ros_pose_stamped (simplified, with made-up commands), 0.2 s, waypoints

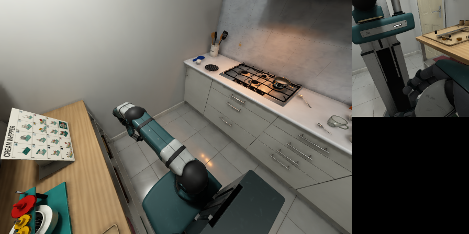R 497 17 89, -51 -62 -60, -77 64 0, 33, tips 15 23 125, 24 71 125, 6 71 125. Base. Head -39 49. Camera 5 124 794, 51 -41 -75, -63 -78 0
pose: {position: {x: 0.4966, y: 0.0167, z: 0.0893}, orientation: {x: 0.381, y: -0.809, z: 0.189, w: 0.406}}
gripper: {position: 0.0328}
thumb: {thumb_x: 0.0151, thumb_y: 0.0229, thumb_z: 0.1245}
index: {index_x: 0.0237, index_y: 0.0707, index_z: 0.1249}
middle: {middle_x: 0.0063, middle_y: 0.0707, middle_z: 0.1253}
base: {forward: 0.0000, left: 0.0000, turn_left: 0.000}
head: {pan: -0.677, tilt: 0.848}

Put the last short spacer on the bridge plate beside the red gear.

pose: {position: {x: 0.4945, y: 0.0169, z: 0.0904}, orientation: {x: 0.381, y: -0.809, z: 0.190, w: 0.405}}
gripper: {position: 0.0326}
thumb: {thumb_x: 0.0150, thumb_y: 0.0228, thumb_z: 0.1245}
index: {index_x: 0.0245, index_y: 0.0707, index_z: 0.1254}
middle: {middle_x: 0.0064, middle_y: 0.0706, middle_z: 0.1253}
base: {forward: -0.0010, left: 0.0000, turn_left: 0.019}
head: {pan: -0.675, tilt: 0.848}
